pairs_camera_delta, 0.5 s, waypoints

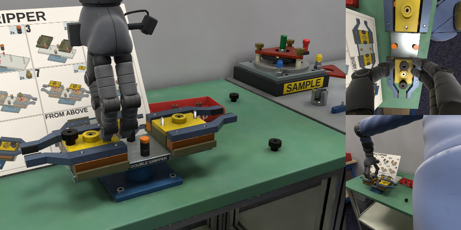R -101 6 622, 0 92 39, 45 35 -82, 42, tips 0 -33 177, 15 31 179, -15 31 178. Camera 362, 0 -93 -38

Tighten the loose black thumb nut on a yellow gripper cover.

position x=+1 y=-6 z=-1 rotation rx=-8.8 ry=+21.0 rz=+6.0 grip=+1 thumb thumb_x=+0 thumb_y=-1 thumb_z=+0 index index_x=+0 index_y=+0 index_z=+0 middle middle_x=+0 middle_y=+1 middle_z=+0
